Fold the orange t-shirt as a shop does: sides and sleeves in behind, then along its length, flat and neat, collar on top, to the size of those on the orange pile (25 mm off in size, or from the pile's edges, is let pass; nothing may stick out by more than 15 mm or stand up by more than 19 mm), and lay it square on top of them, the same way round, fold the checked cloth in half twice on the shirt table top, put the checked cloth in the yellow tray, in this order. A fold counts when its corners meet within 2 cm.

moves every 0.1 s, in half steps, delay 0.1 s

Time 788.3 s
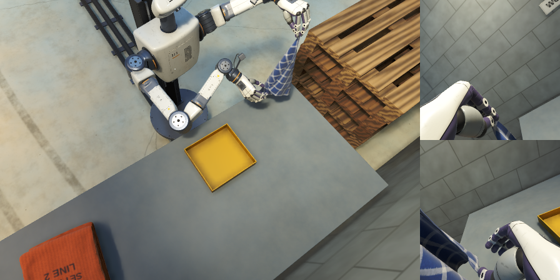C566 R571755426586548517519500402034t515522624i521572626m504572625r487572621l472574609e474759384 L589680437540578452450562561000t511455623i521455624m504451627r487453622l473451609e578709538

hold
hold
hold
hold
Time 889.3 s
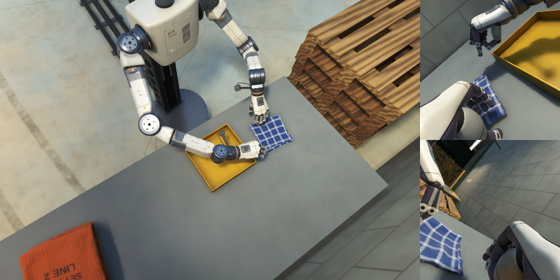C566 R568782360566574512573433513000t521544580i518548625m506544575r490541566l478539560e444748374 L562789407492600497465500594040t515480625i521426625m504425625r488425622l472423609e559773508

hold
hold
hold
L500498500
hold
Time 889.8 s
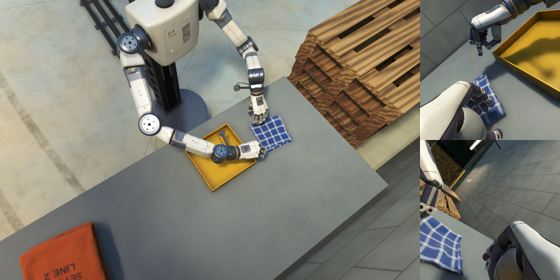C566 R568782360566574512573433513000t521544580i518548625m506544575r490541566l478539560e444748374 L561789407492600496464501593040t515481624i521426625m504425625r488425622l472423609e559774508

hold
hold
L499508503503502501500
L498518504
L499526503
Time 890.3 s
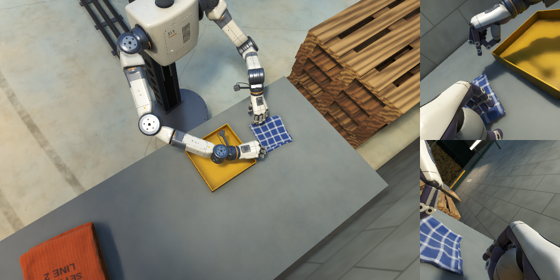C566 R568782360566574512573433513000t521544580i518548625m506544575r490541566l478539560e444748374 L561790408492600498465499594040t515481624i521426625m504425625r488425622l472423609e559774508

L499528503
L501526502
L500522500
L500518500
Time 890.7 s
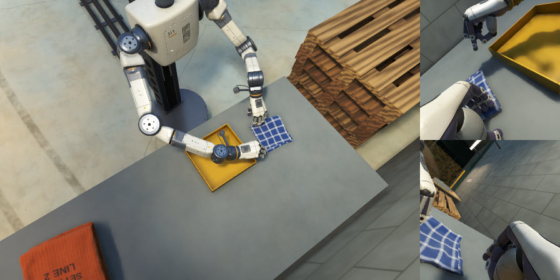C566 R568782360566574512573433513000t521544580i518548625m506544575r490541566l478539560e444748374 L561795408492600498465499594040t515481624i521426625m504425625r488425622l472423609e557775510

L499514498
L501508497
L503504494
L504502491
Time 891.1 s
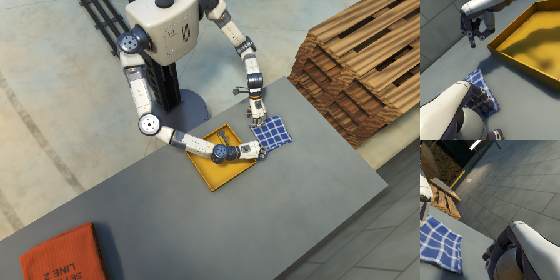C566 R568782360566574512573433513000t521544580i518548625m506544575r490541566l478539560e444748374 L561797408492600498465499594040t515481624i521426625m504425625r488425622l472423609e557776510

L504502491
L504500491
L504500491
L504500491
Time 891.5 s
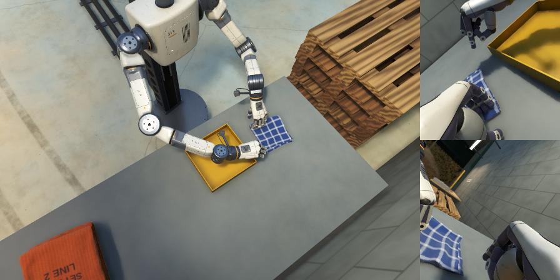C566 R568782360566574512573433513000t521544580i518548625m506544575r490541566l478539560e444748374 L562798406492600498465499594040t515481624i521426625m504426625r488425622l472423609e557776509

L504500491
L503500494
hold
hold
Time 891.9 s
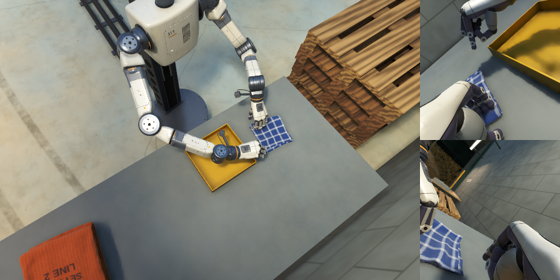C566 R568782360566574512573433513000t521544580i518548625m506544575r490541566l478539560e444748374 L563798404492600498465499594040t515481624i521426625m504426625r488425622l472423609e557775507

hold
L503500494
L505500488503498498500
L508500482
L508502479504500495500
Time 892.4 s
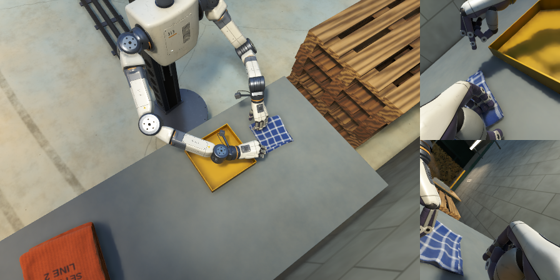C566 R568782360566574512573433513000t521544580i518548625m506544575r490541566l478539560e444748374 L564798403493600499464498593040t515481624i521426625m504426625r488425622l472423609e557775506

L509502476503502494500
L507502477500500493500
L509500476500500496500
L510500478501500497500
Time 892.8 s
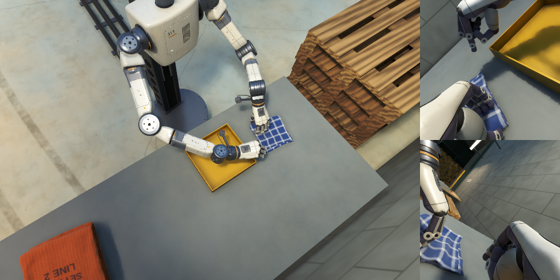C566 R568782360566574512573433513000t521544580i518548625m506544575r490541566l478539560e444748374 L566798398497600500465498594040t515481624i521426625m504426625r488425622l472423609e557773501

L510500478
L510502478
L509500476
L509500476
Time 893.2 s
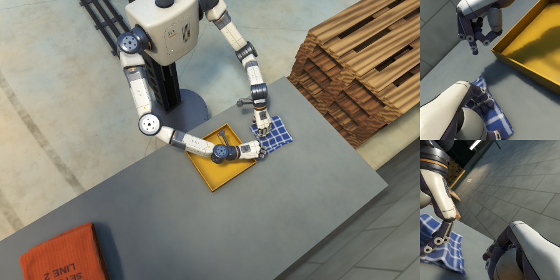C566 R568782360566574512573433513000t521544580i518548625m506544575r490541566l478539560e444748374 L568798394497600501465498594040t515481624i521426625m504426625r488425622l472423609e556771496

L510500478
L510500478
L510500478
L510498478
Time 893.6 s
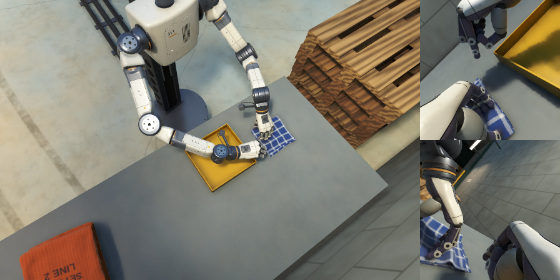C566 R568782360566574512573433513000t521544580i518548625m506544575r490541566l478539560e444748374 L570798389497600501465498594040t515481624i521426625m504426625r488425622l472423609e556769492

L510500478
L510500478
L510500478
L510500478
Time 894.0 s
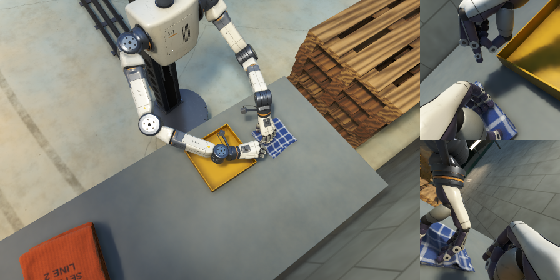C566 R568782360566574512573433513000t521544580i518548625m506544575r490541566l478539560e444748374 L572798384497600501465498594040t515481624i521426625m504426625r488425622l472423609e555767488

L509500476
L510500478
L510500478
L510500478
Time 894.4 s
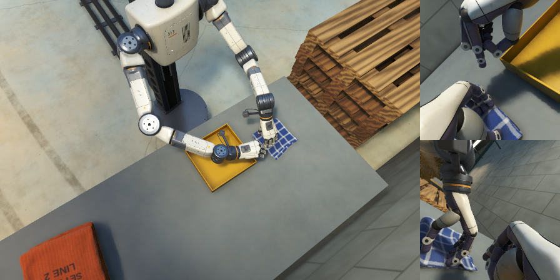C566 R568782360566574512573433513000t521544580i518548625m506544575r490541566l478539560e444748374 L574798380497600501465498594040t515481624i521426625m504426625r488425622l472423609e555764483

hold
hold
L500500500
hold
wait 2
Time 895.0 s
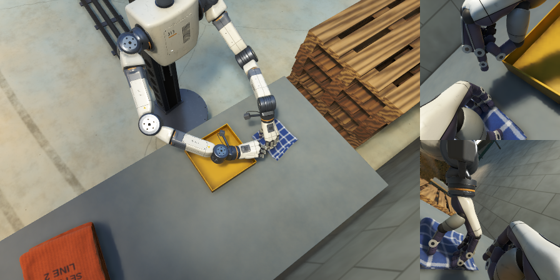C566 R568782360566574512573433513000t521544580i518548625m506544575r490541566l478539560e444748374 L575798378497600501465498594040t515481624i521426625m504426625r488425622l472423609e554762480

L498502501490500494500
L498502504478500490500
L498502508472498488500
L500498507473494490500
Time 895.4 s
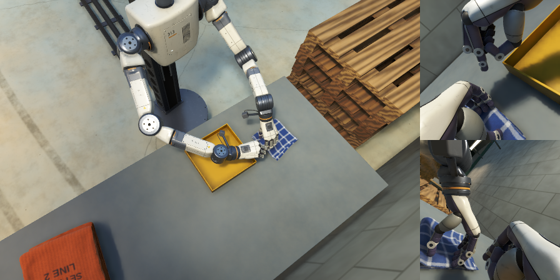C566 R568782360566574512573433513000t521544580i518548625m506544575r490541566l478539560e444748374 L575798378502600491465509593040t515481624i521426625m504426625r488425622l472423609e554766484

L500500504482486492500
L504504502491480496500
L504504502496474498500
L505504501500472500500e484508493
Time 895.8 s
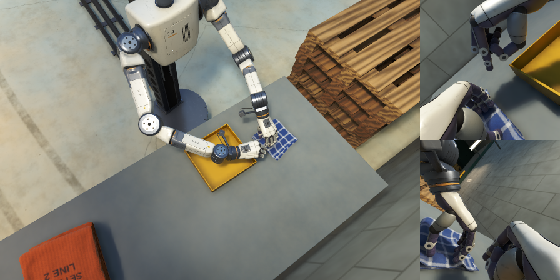C566 R568782360566574512573433513000t521544580i518548625m506544575r490541566l478539560e444748374 L575798378508598481456521588040t515481624i521426625m504426625r488425622l472423609e552771490

L505506501504474502500
L504506500508478505500
L503508498512486509500
L505508497516494511500
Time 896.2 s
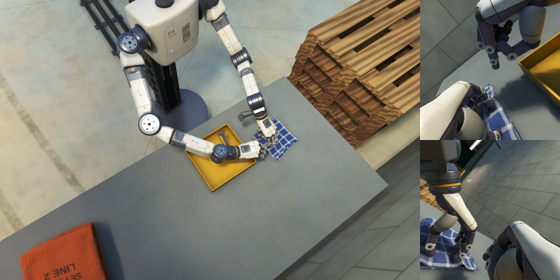C566 R568782360566574512573433513000t521544580i518548625m506544575r490541566l478539560e444748374 L576798379509598485442517580040t514480624i521426625m504426625r488425622l472423609e549772487

L502508496515500510500
Lt501501500
L500506500
hold
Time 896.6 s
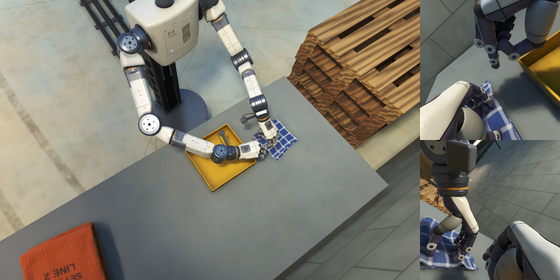C566 R568782360566574512573433513000t521544580i518548625m506544575r490541566l478539560e444748374 L576799378503600493441508580040t514480624i521426625m504426625r488425622l472423609e549769482

Lt502501500
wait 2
L499506505505498504500t502515500i500488500m500488500r500488500l500488500
L494506510509498507500t502521500i500485500m500485500r500486500l500486499
L490506515509498507500t501523500r500487500
L490506515t500518499
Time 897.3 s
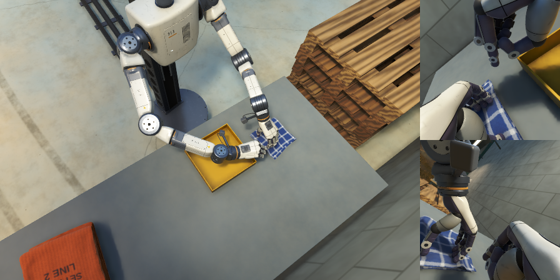C566 R568782360566574512573433513000t521544580i518548625m506544575r490541566l478539560e444748374 L576799380501600496440503580064t516493624i521414625m504414625r488414622l472411609e549768482

L495506512l500499500
hold
L499504503500500500500t499496501i500502500m500501500r500506500l500506501
Lt499486501i500506500m500503500
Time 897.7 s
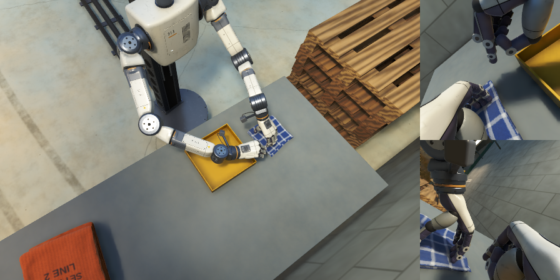C566 R568782360566574512573433513000t521544580i518548625m506544575r490541566l478539560e444748374 L575799382500600497440502580078t516504624i521411625m504411625r488411622l472409608e549769483

Lt500478501i500510500m500505500
Lt500478500i500509500m500505500
L503506501t500485500i500507500m500505500r500504500l500503500
L501506502t500495500i500502500m500502500r500502500l500502500
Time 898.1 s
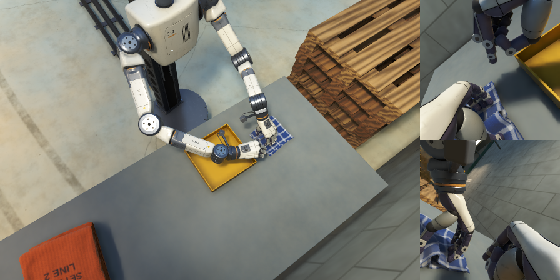C566 R568782360566574512573433513000t521544580i518548625m506544575r490541566l478539560e444748374 L574799382500600497440502580052t515485625i521420625m504416625r488416622l472415609e549769483

L498506508500502500500t500509502i500491502m500493501r500493501l500493499
L495508515t500523500i500483501m500482500r500482500l500484496
L492508518t500526499i500480500m500479500r500478499l500482494
L493510516t500525496i500482497l500490496
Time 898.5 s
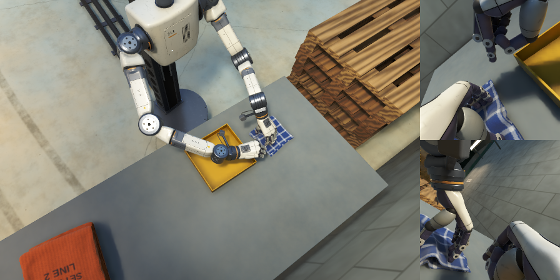C566 R568782360566574512573433513000t521544580i518548625m506544575r490541566l478539560e444748374 L574799383500600497441502581072t515494626i521409627m504406626r488406623l472406607e550770484

Lt500518495l500494497
Lt500512496i500496499
Lt501509497
Lt501504498
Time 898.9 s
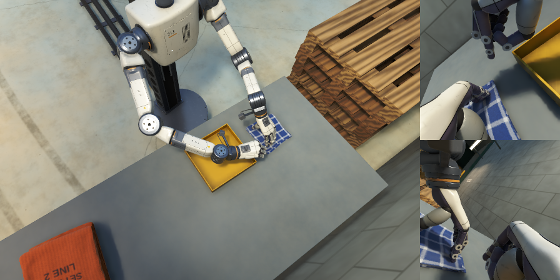C566 R568782360566574512573433513000t521544580i518548625m506544575r490541566l478539560e444748374 L573799385500600497441502580096t515516622i521397625m504396625r488395621l472397603e550771486

hold
Lt500498501
Lt500494503
L499504503t499493503
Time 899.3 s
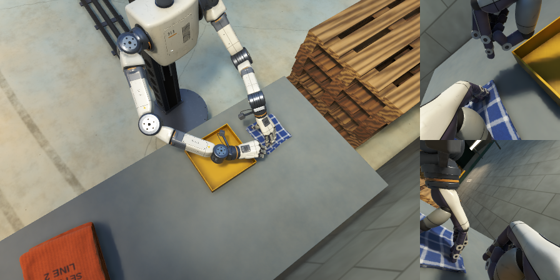C566 R568782360566574512573433513000t521544580i518548625m506544575r490541566l478539560e444748374 L573799385500600497441503580096t516517621i521396625m504396625r488395621l472397603e549772486

L499504505t500493502
L496504509t500494502
L494504513t500494502
L490506518500498500500m500501500
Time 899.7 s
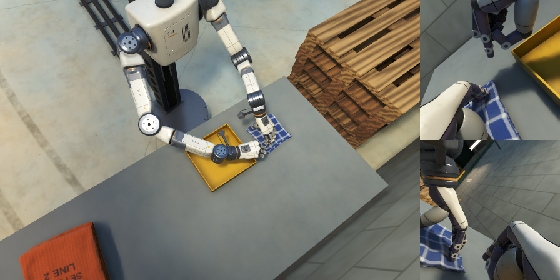C566 R568782360566574512573433513000t521544580i518548625m506544575r490541566l478539560e444748374 L572799386500600497441502581096t515511623i521395625m504394625r488395621l472397603e549772487

L487506522t499497501
L487506522e506508522
L487508522e512504523
L487508522t500501500e509506523
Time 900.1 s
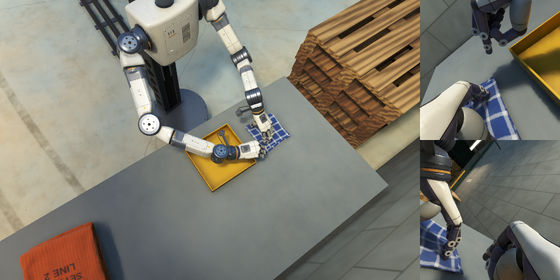C566 R568782360566574512573433513000t521544580i518548625m506544575r490541566l478539560e444748374 L569799390500600497440502580096t514507624i521395625m504395625r488395621l472397603e550774490

L485508523500498500500t500502499
L485508523t501502499
L485508523t501503499
L489506521
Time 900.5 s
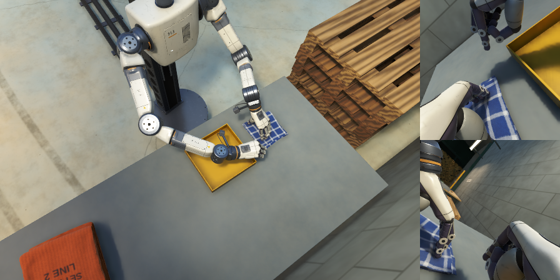C566 R568782360566574512573433513000t521544580i518548625m506544575r490541566l478539560e444748374 L567799394500600497439502580096t514508624i521395625m504395625r488395621l472397603e551775494

L490506518
L491506512t501502499
L493506509
hold
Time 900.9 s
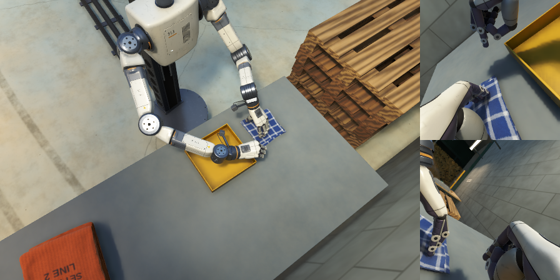C566 R568782360566574512573433513000t521544580i518548625m506544575r490541566l478539560e444748374 L565799397500600497439502579096t515510623i521395625m504395625r488395621l472397603e550777497

L499506503
hold
L499506503500498500500t501500500
Lt501499500
Lt501498500
L500502500t502497501m500501500
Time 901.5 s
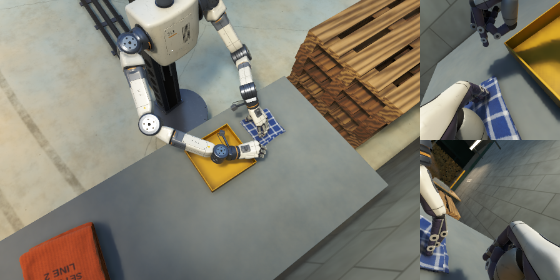C566 R568782360566574512573433513000t521544580i518548625m506544575r490541566l478539560e444748374 L564799397500600497439502579096t515510623i521395625m504395625r488395621l472397603e550777497

L500496500t502497501
L502488499
L504476500500502500500
L510466501t499502500
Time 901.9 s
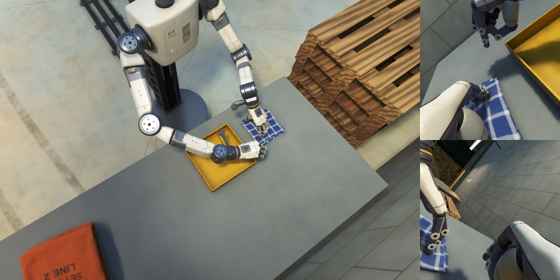C566 R568782360566574512573433513000t521544580i518548625m506544575r490541566l478539560e444748374 L564798397500600497439502579096t517507624i521395625m504396625r488395621l472397603e550777497

L520460502500504500500t498503500
L530462503502508499500t498503500
L540466504502512499500
L547476505502512499500
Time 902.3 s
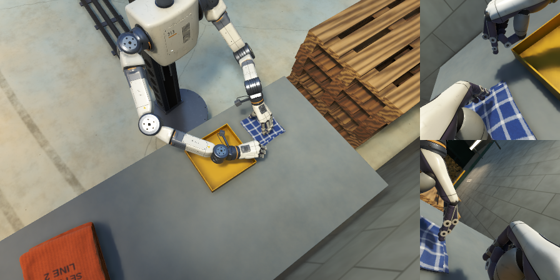C566 R568782360566574512573433513000t521544580i518548625m506544575r490541566l478539560e444748374 L569790398500600498442502582096t515510624i521395625m504396625r488395621l472397603e553774496

L550482505502514499500
L551488504502514499500
L551488504501514502500
L554492505503514501500
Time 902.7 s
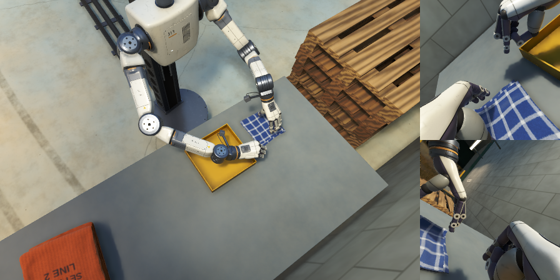C566 R568782360566574512573433513000t521544580i518548625m506544575r490541566l478539560e444748374 L579787399500600499451501587096t515510624i521395625m504396625r488395621l472397603e559769497

L553494503503514501500
L554496501503512501500
L554500501503512501500
L551504500504512500500
